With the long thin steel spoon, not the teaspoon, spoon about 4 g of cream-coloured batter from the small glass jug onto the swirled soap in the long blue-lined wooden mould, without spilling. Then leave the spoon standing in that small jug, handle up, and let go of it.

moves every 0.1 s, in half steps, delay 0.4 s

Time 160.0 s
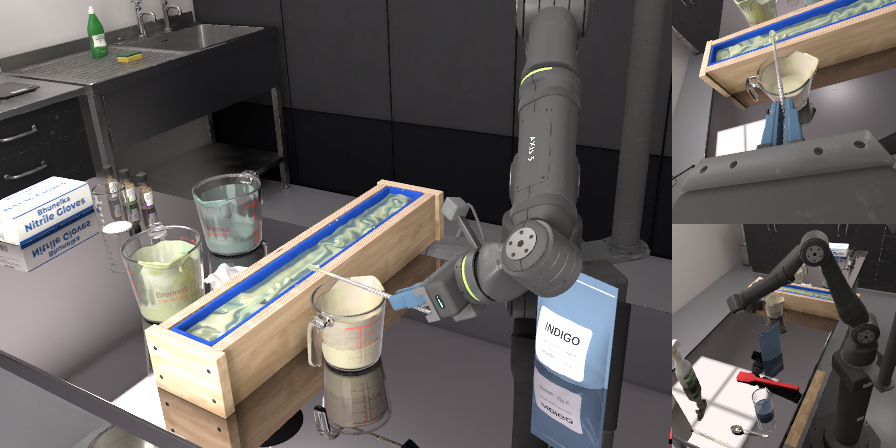C526 R512634464431551551559500580006

R474448513465502453500
R478446513461500447500
R473444517458500445500
R469448521458500445500
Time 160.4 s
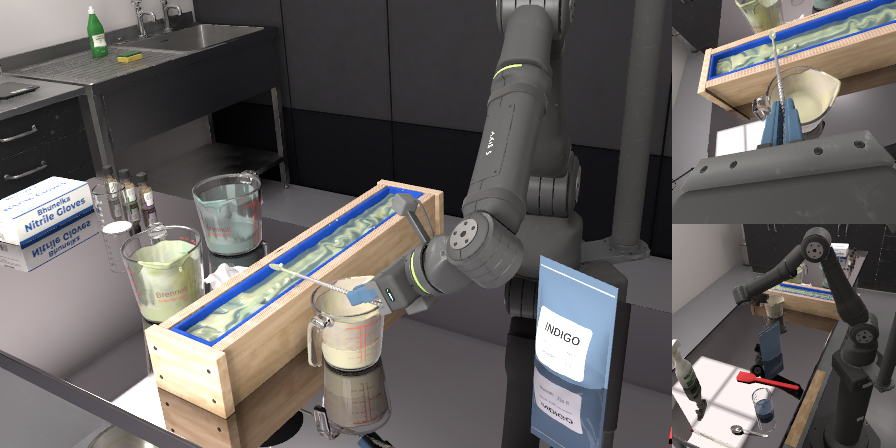C526 R497632470435559548559500581006

R463452525459500447500
R463458527463500451500
R475474517477500469500
R492492504
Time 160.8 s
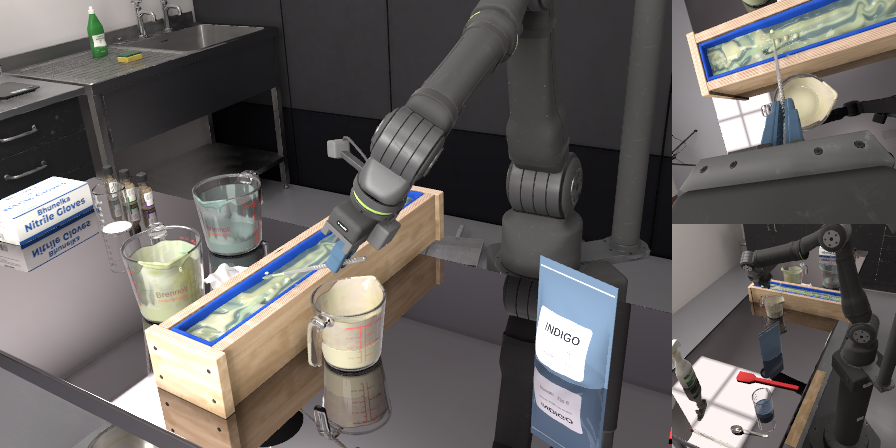C526 R491621473466591525559500580006

R500500500
R500498500
R504486498
R510472494
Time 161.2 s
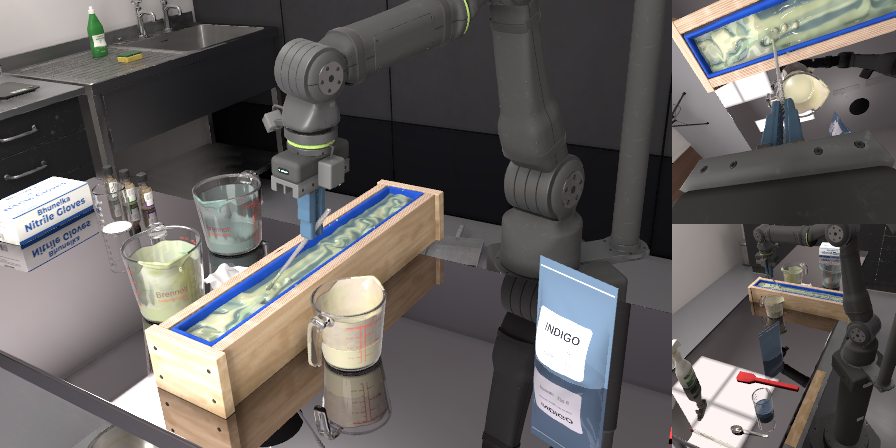C526 R485613477493600505559501581006

R532468485
R559474476
R583482464
R593496461500500498500
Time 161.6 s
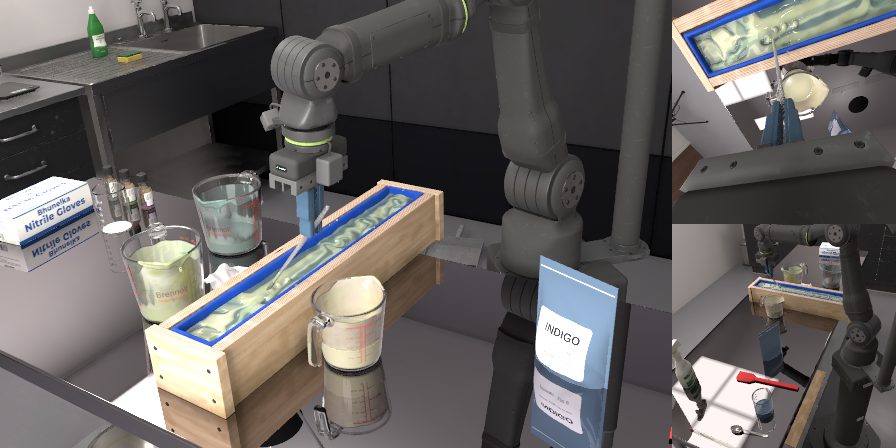C526 R485612477493600505559500581006

R593512461496500494500
R575530470492500490500
R538552487489500482500
R502572504485500478500
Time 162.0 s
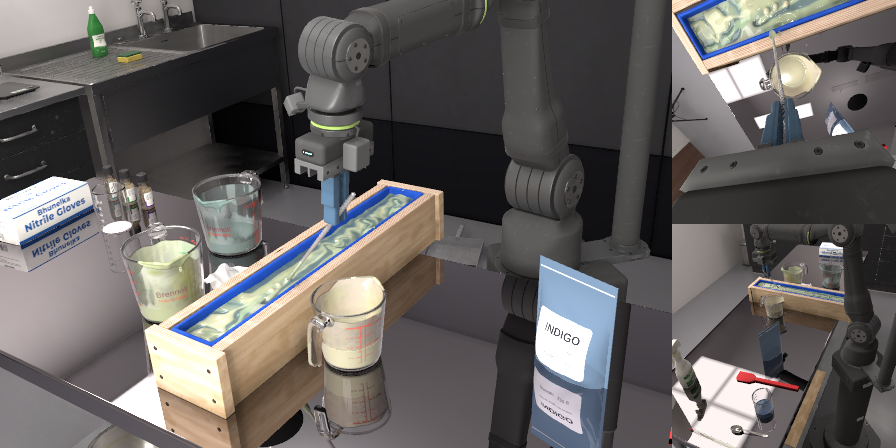C526 R496607472493600505559500581006

R488576510485500480500
R490564510488500486500
R494548506492500492500
R496534504496500494500
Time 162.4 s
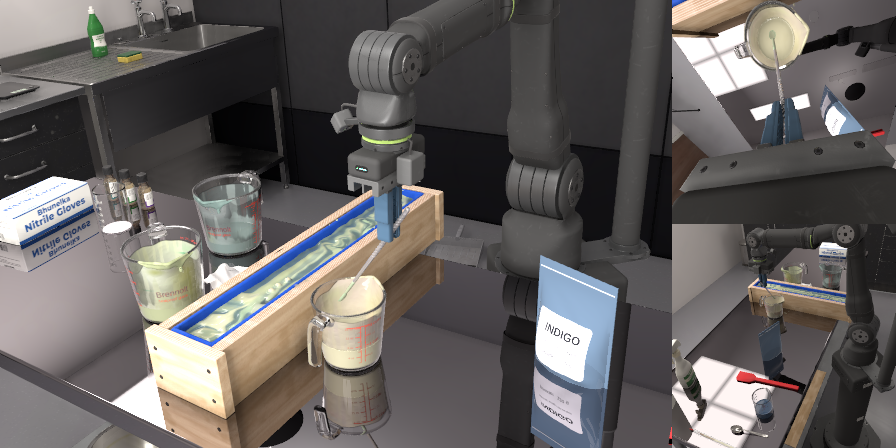C526 R512613466500600500559500581006

R498518502
R498510498504500504500
R510520490525500533500
R523530481548500563500
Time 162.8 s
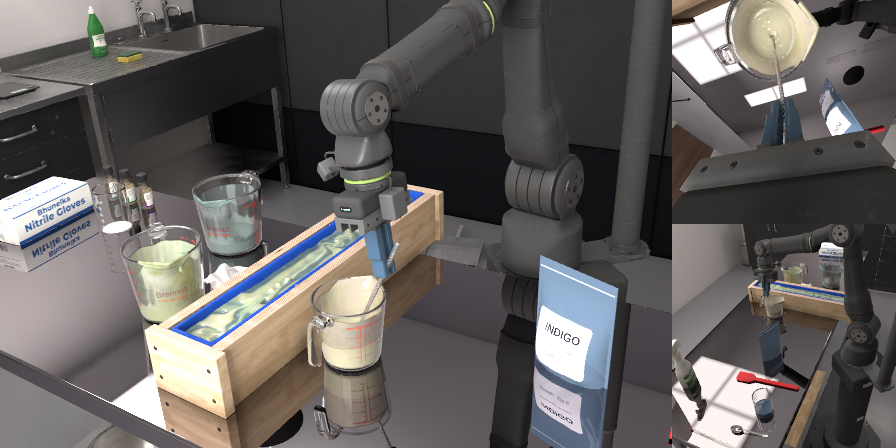C526 R510627468512599491559500581006

R537520467562498584500
R545510463565498590500
R535522473565500594500
R520536485560500588500
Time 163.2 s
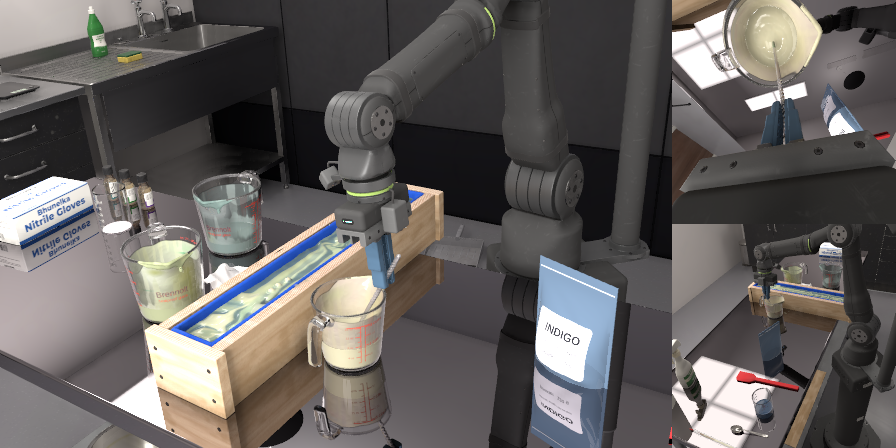C526 R510631467504600499559499581006

R510506492537498553500
R510472494
R506470498
R504490498
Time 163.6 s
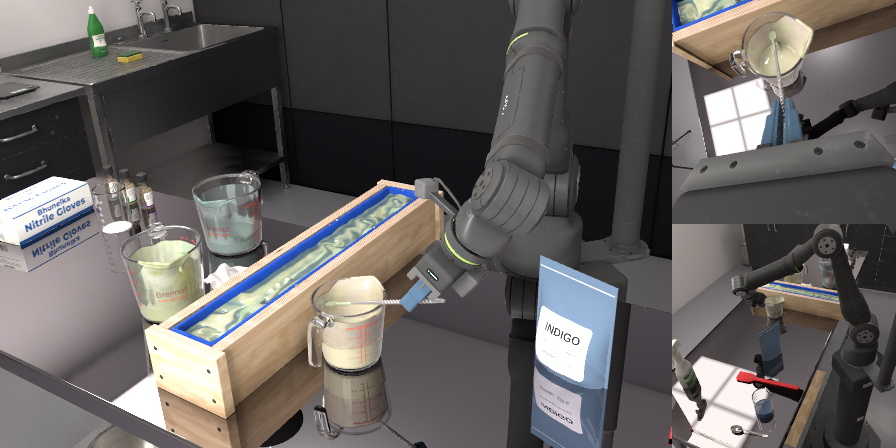C526 R518635461445572542560499580006

hold
hold
hold
hold
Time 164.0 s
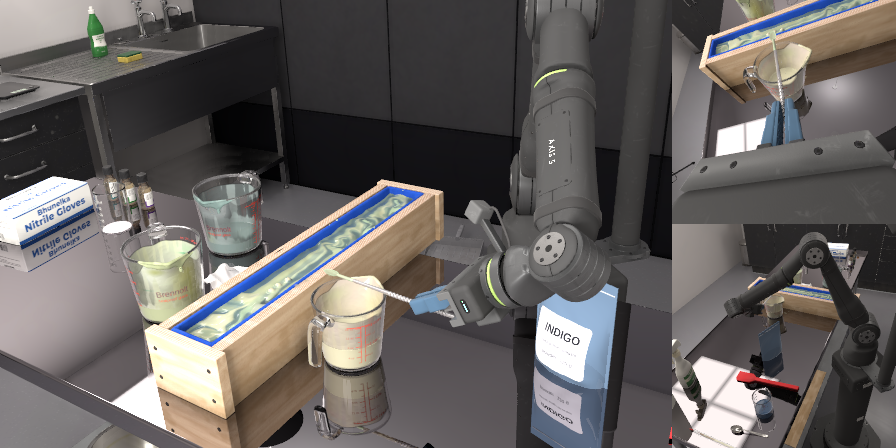C526 R520633460430550551559500581006

hold
hold
hold
hold
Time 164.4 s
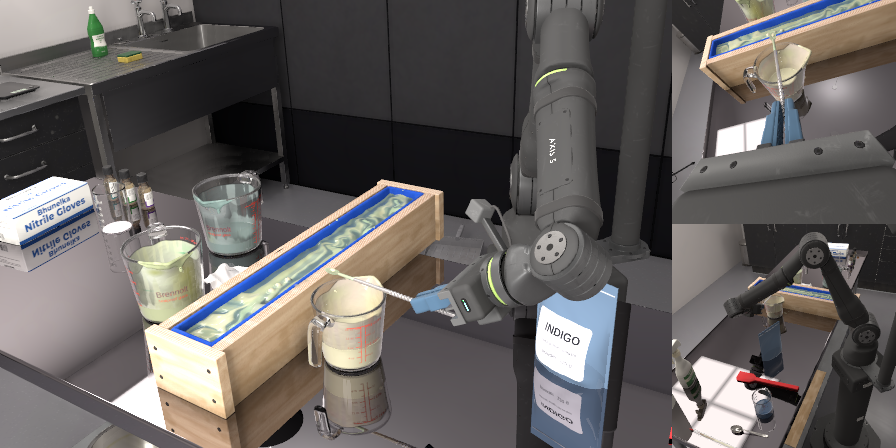C526 R520633460430550551559500581006

hold
hold
hold
R494492502498500498500
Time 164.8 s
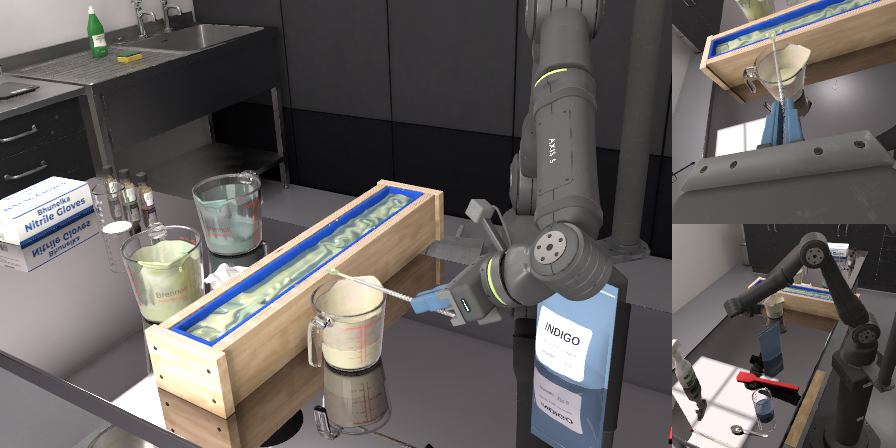C526 R520633460430550551559500581006

R486488506498500496500
R472492511
R460500515
R443506522500500502500
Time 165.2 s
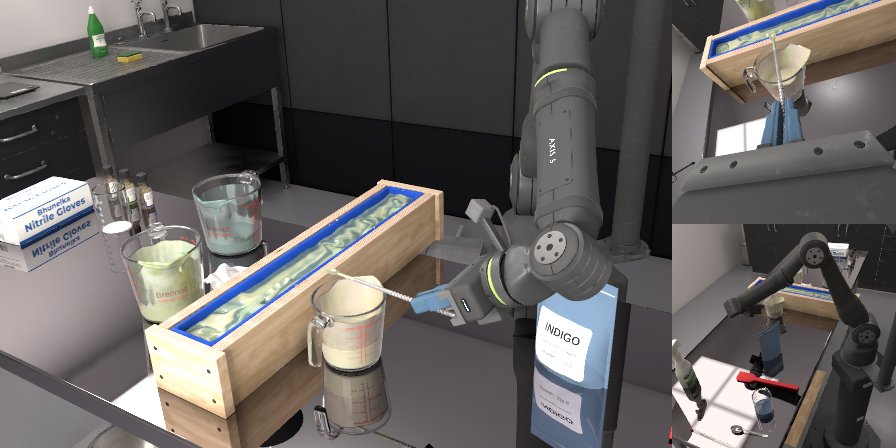C526 R520633460430550551559500581006

R433510528502500504500
R429512528502500504500
R431508526
R449488521488500486500
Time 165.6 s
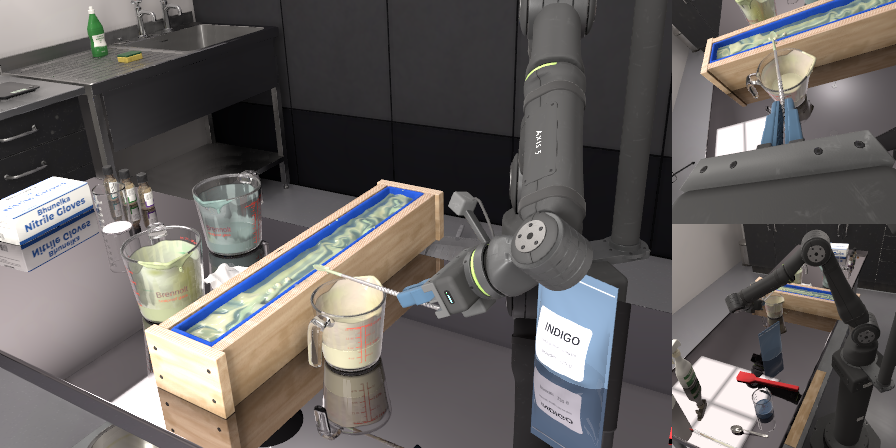C526 R515632462431552551559500581006

R464466515477500467500
R474448513465500455500
R476444513461500447500
R475446517460500445500
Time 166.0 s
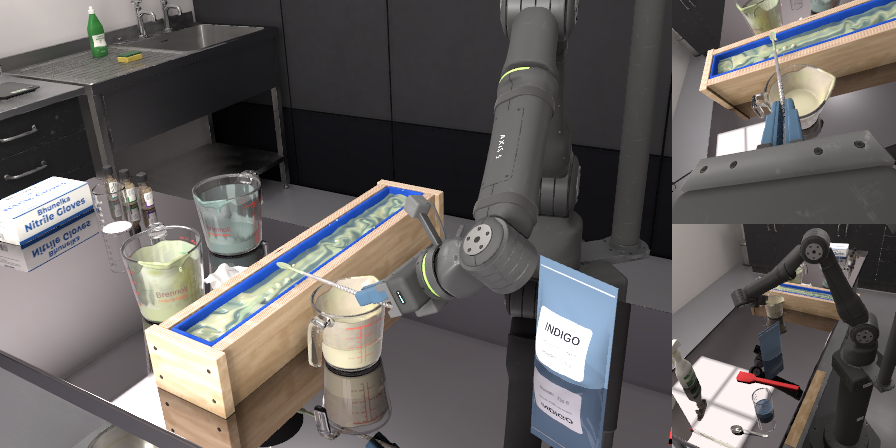C526 R500634468430550551559500581006

R469450521458500445500
R463450527458500445500
R461456529461500451500
R475474517477498471500
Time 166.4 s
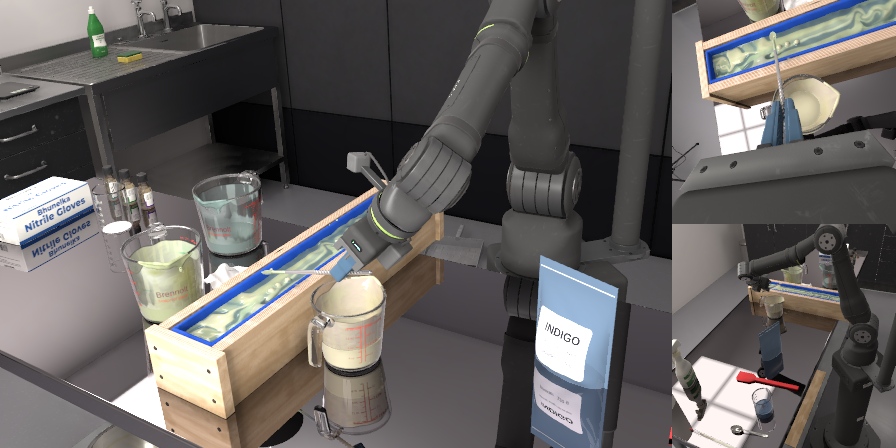C526 R493625471451579537559500580006

hold
R500500498500500498500
R500500500
R504486498
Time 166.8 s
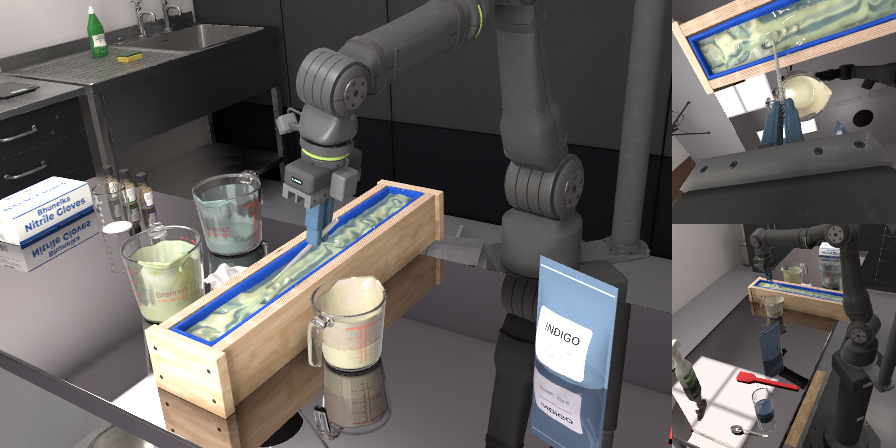C526 R486614476487599509559500580006

R512470494
R538466483
R569474470
R593486459
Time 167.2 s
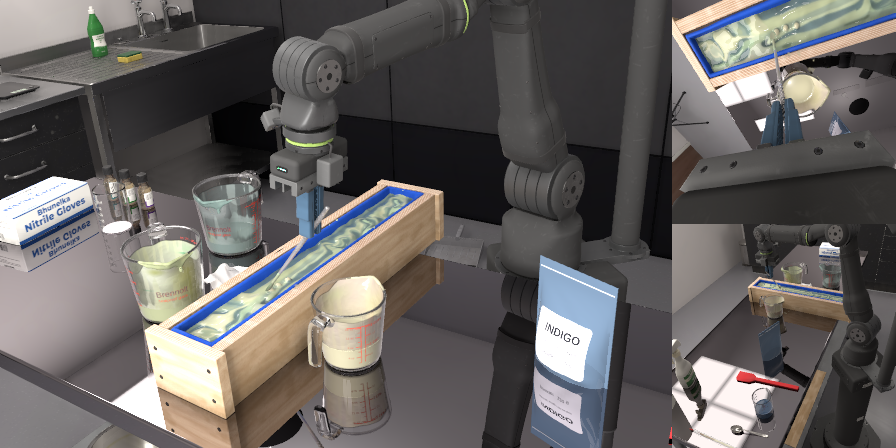C526 R485613477492600505559501581006

R599500457
R589528463500500498500
R565556474498500496500
R530582489
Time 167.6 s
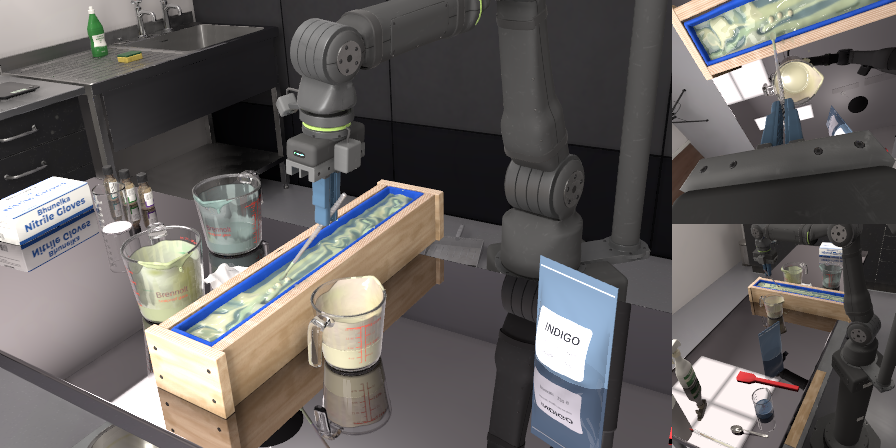C526 R493607474492599505559501581006

R502594504498500498500
R490588510
R492568508502500502500
R492548506504500504500
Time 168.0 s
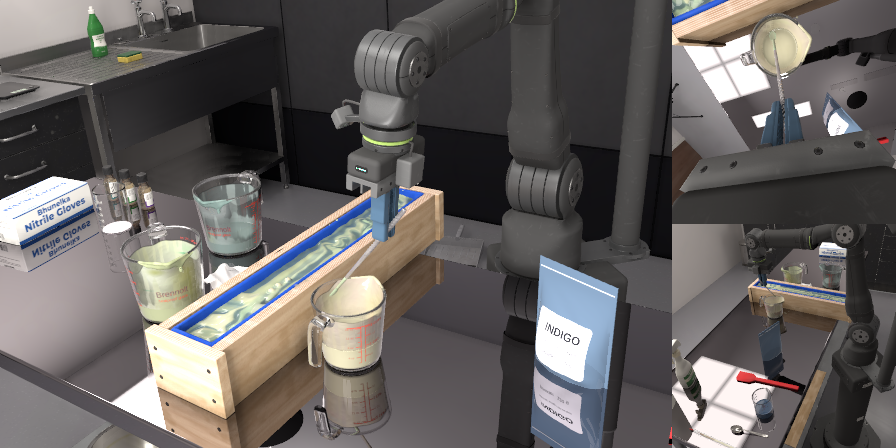C526 R512612466492600505559500581006

R494530504
R496512502500500502500
hold
hold
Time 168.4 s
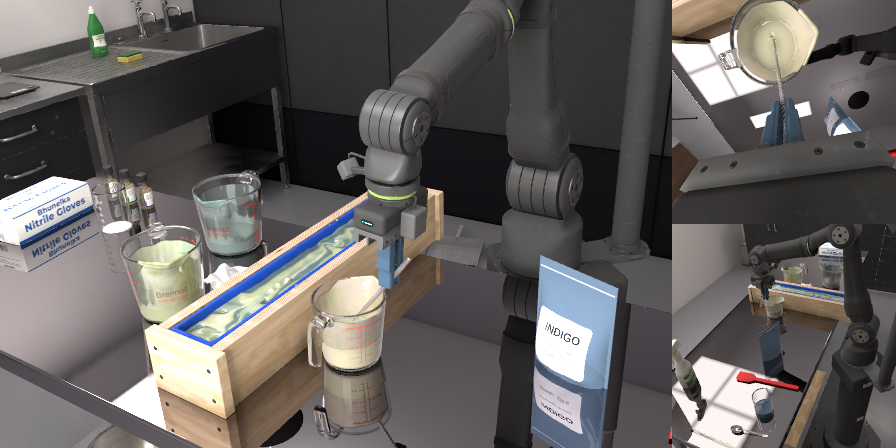C526 R511630467493600505559500581006

hold
hold
hold
hold
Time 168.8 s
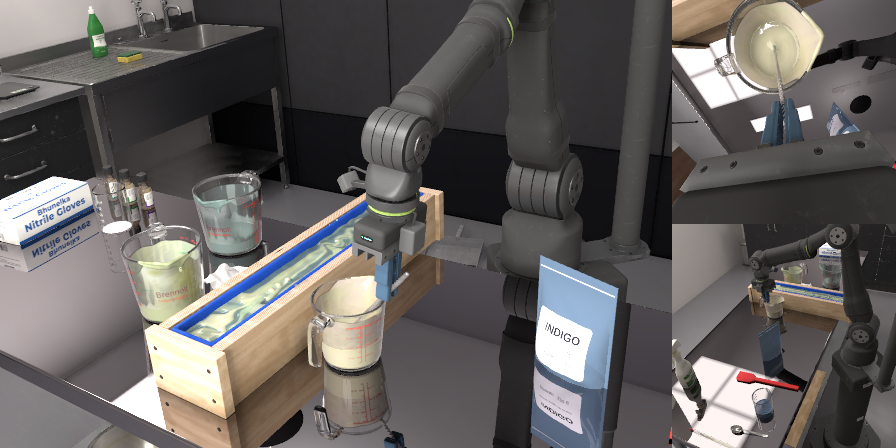C526 R510634467491599506559500581006

hold
hold
hold
R500502500500500500536
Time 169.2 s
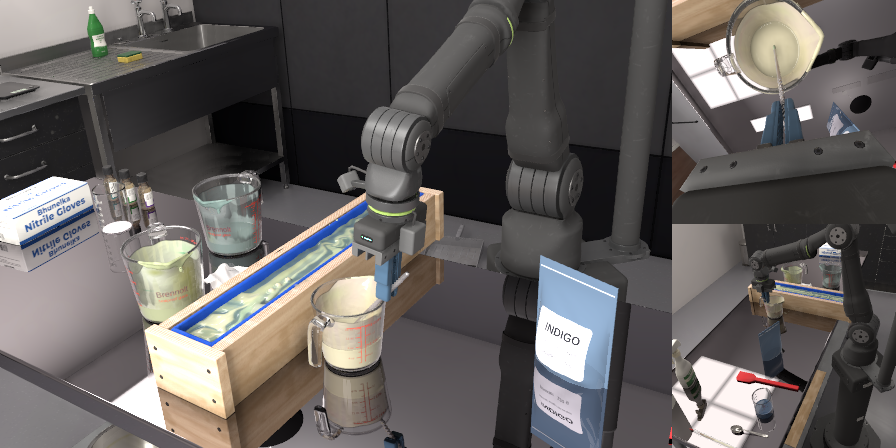C526 R510634467491599506559500581006

hold
hold
hold
hold
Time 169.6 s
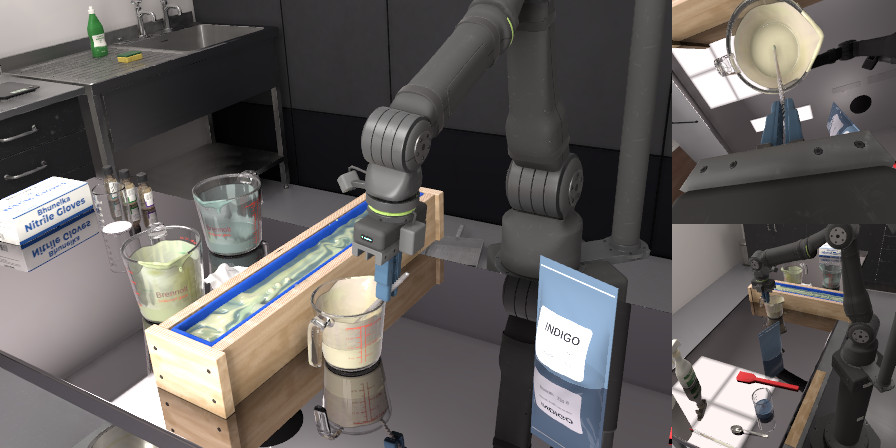C526 R510634467491599506559500581006

hold
hold
hold
R502502500494500492500
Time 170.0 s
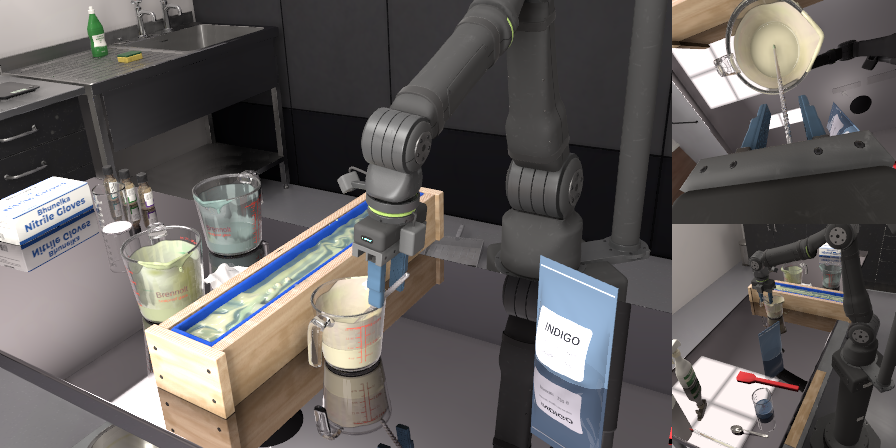C526 R510634467491599506559500581042

R502506500490500486500
R502508502488500484500
R502508500490500486500
R500504500494500492500
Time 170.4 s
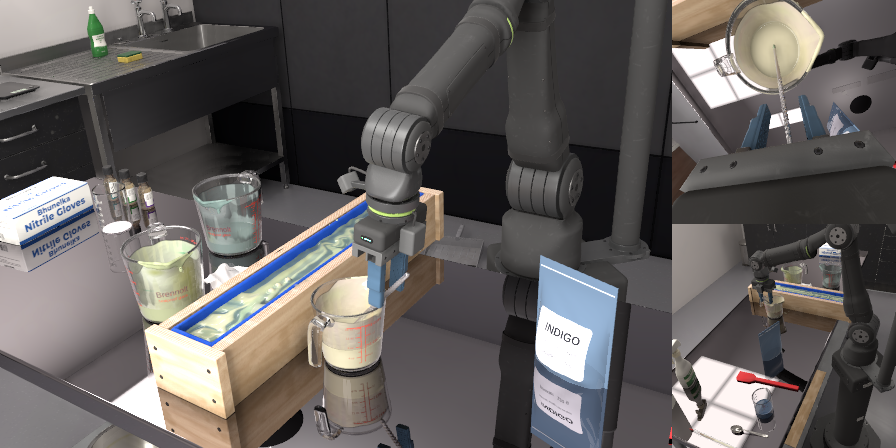C526 R510634467492599506559500581042

hold
R500500500498500500500
R500500500
hold
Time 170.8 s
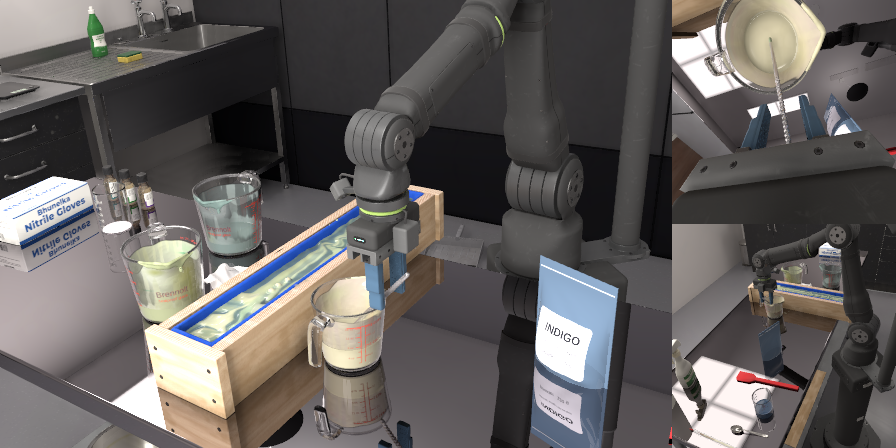C526 R511636468502600499559500581042

R500500500500500500460
R500500500500500500460
R500500500500500500460
hold
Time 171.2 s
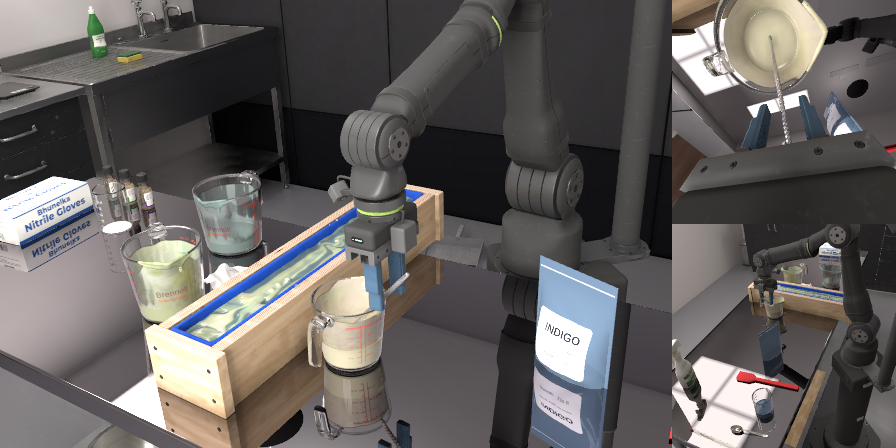C526 R511636467503600498559500581042

R500500500500500500479
hold
hold
hold
